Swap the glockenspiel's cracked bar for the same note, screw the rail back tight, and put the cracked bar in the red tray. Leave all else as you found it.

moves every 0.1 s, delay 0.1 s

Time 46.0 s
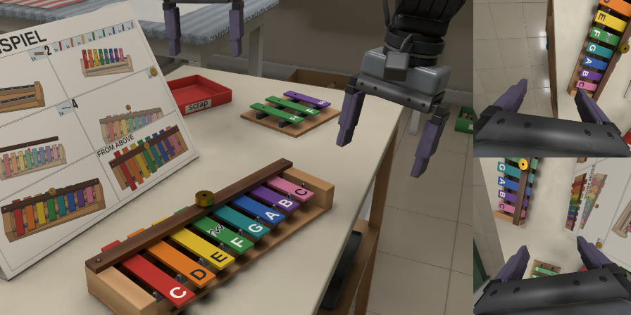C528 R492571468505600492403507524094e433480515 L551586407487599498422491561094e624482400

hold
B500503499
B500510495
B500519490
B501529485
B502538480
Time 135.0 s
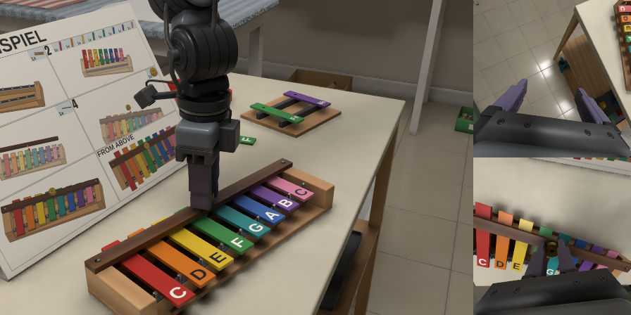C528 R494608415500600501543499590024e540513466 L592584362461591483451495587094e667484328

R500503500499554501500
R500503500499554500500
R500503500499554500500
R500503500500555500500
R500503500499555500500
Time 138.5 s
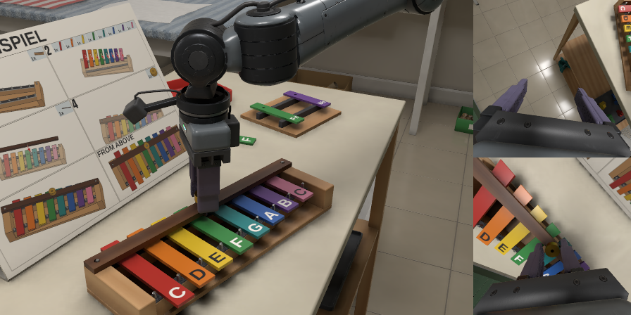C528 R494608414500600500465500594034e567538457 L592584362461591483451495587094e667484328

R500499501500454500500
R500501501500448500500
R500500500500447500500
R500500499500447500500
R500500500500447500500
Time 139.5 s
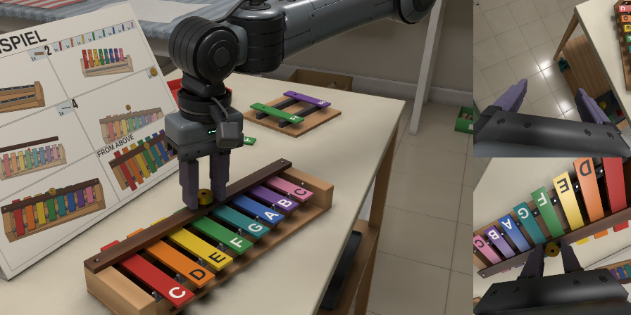C528 R494608415500600501428500431034e567542467 L592584362461591483451495587094e667484328

R500500499500447500500
R500500500500447500500
R500500500500447499500e487493503
R500500500500448499500
R500499500500447500500
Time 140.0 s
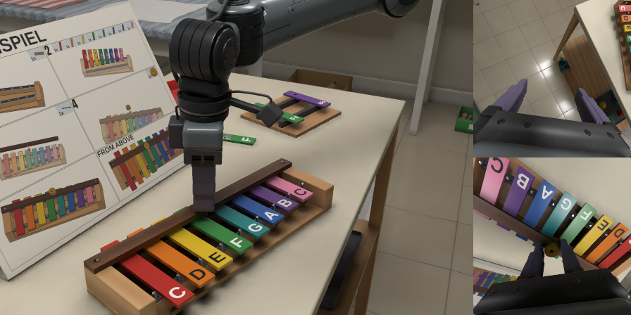C528 R494608415500600500520500402034e561540469 L592584362461591483451495587094e667484328

R500500500500447500500
R500501500500448499500
R500500500500448499500
R500499500500447500500
R500500500501447500500
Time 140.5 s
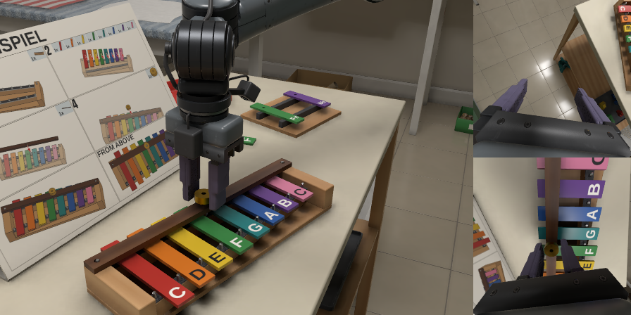C528 R494608414499600500594500466034e553533471 L592584362461591483451495587094e667484328

R500500501501447500500
R499500500500447499500
R500500500500448499500
R500499500500447500500
R500500500500447500500
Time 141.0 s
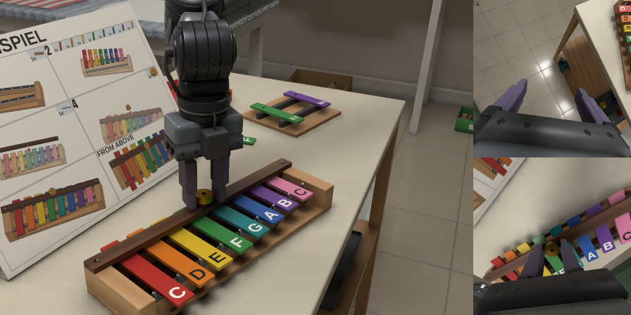C528 R494608414500600500585500553034e547526470 L592584362461591483451495587094e667484328

R500500500501447500500
R500500500500447500500
R500500500500447499500
R500500501500447499500
R499499499500447500500
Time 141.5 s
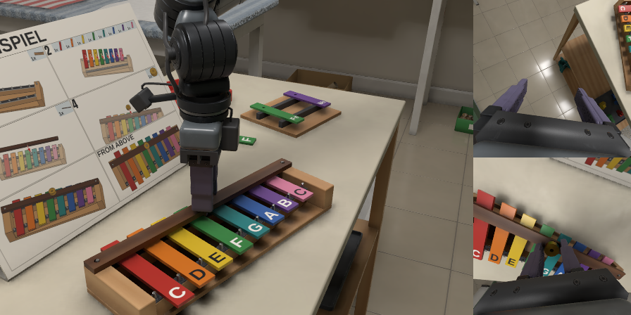C528 R494608415500600500490500599034e542519469 L592584362461591483451495587094e667484328

R500500500500447500500
R501500500500446500500
R500500500500450500466
R500500500500468500500
R500500500500486500500
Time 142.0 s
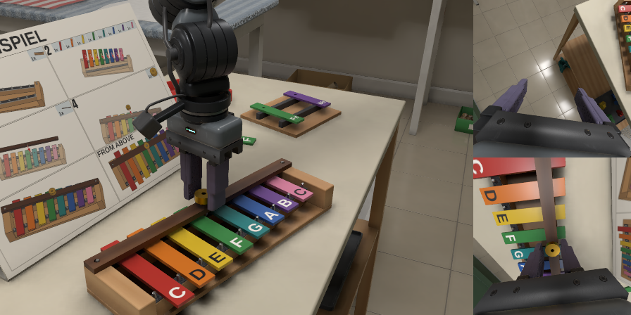C528 R494608415500600500417500555034e540516467 L592584362461591483451495587094e667484328

R500500500500496500500
hold
hold
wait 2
R500500499500508500500
R500501499500518500500
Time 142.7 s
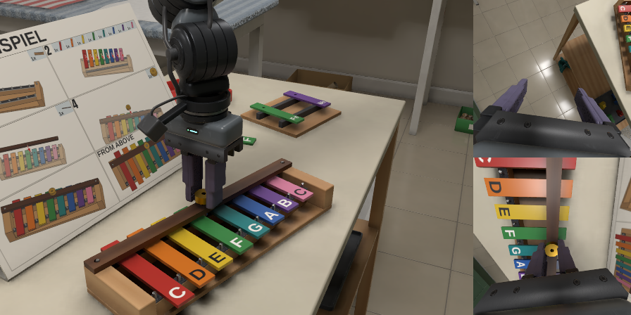C528 R494608415500600500415500552024e540516467 L592584362461591483451495587094e667484328

R500501499500533500500
R500501499500546500500
R500501499500553500500
R500501499500554500500e506512505
R500501499500554501500
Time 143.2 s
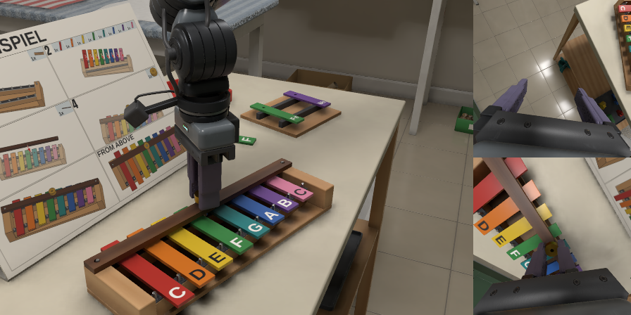C528 R494608415500600500476500597024e542519468 L592584362461591483451495587094e667484328

R500501499500554501500
R500501500499555500500
R500501500499554500500
R500500500500554500500
R500500500500554500500
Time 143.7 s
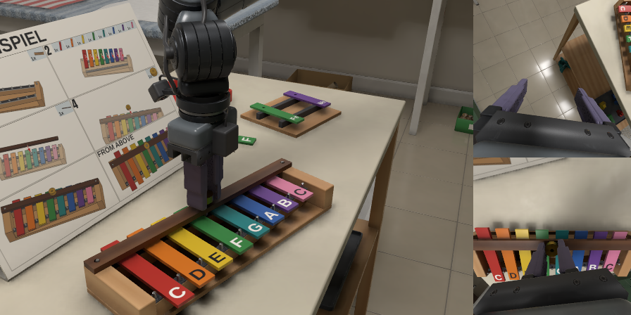C528 R494608415500600500570500571024e545524470 L592584362461591483451495587094e667484328

R500500500500554501500
R500500500500554501500
R500500500500553501500
R501500500499553500500
R501500500499554500500
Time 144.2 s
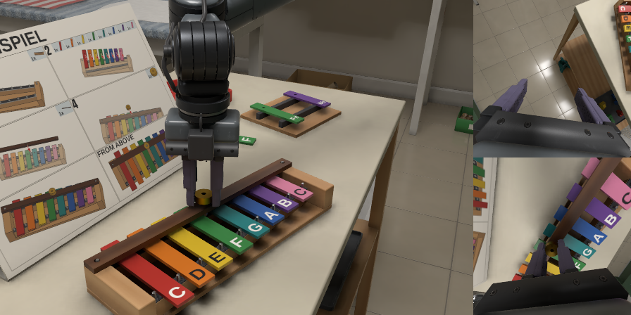C528 R494608415500600500598500478024e551531470 L592584362461591483451495587094e667484328

R501500499500554501500
R501500499500553501500
R501500499499553500500
R501500499499554500500
R501500499500554500500
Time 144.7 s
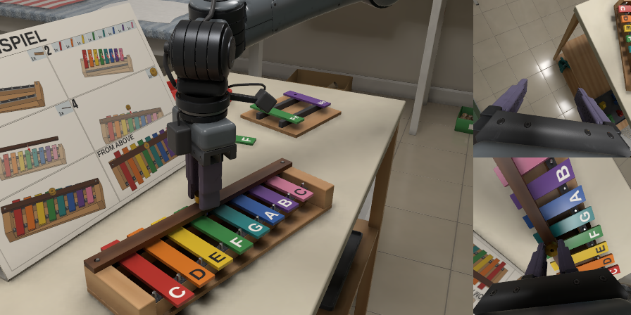C528 R494608415500600500532500405024e560539470 L592584362461591483451495587094e667484328

R501500499500553500500
R501500499500553501500
R501500499500554501500
R501500498499554500500
R501500498499553500500
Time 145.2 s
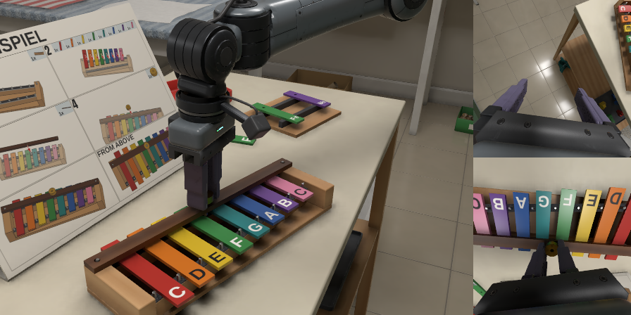C528 R494608415500600501436501424024e566542468 L592584362461591483451495587094e667484328

R501500498499553500500
R501500498499553501500
R501500498499553501500
R500500498499553501500
R500499498499554501500
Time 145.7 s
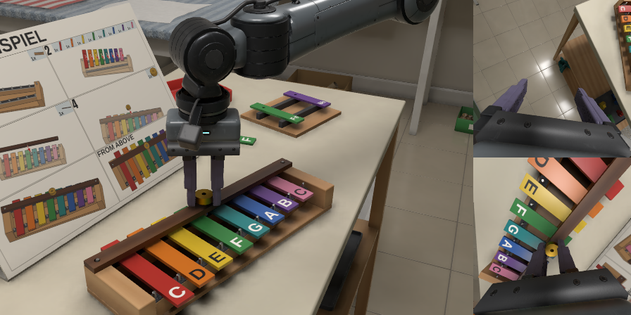C528 R494608415500600500401500514024e568542463 L592584362461591483451495587094e667484328

R500499498500554501500
R500499498500553500500e499492488
R500499498499553501500
R499499498500550501510e497484479
R500499498500531500500
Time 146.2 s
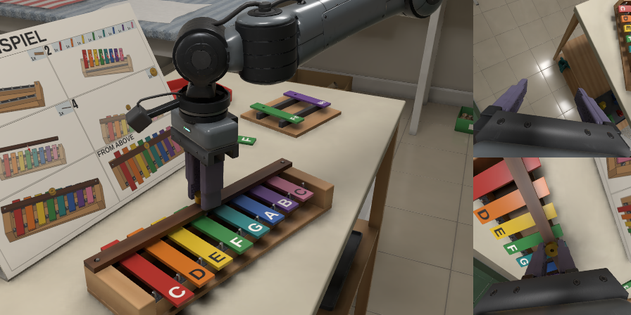C528 R494608415500600500460500591024e567536455 L592584362461591483451495587094e667484328

R500499498500511500500
hold
hold
hold
R500500501500498500500
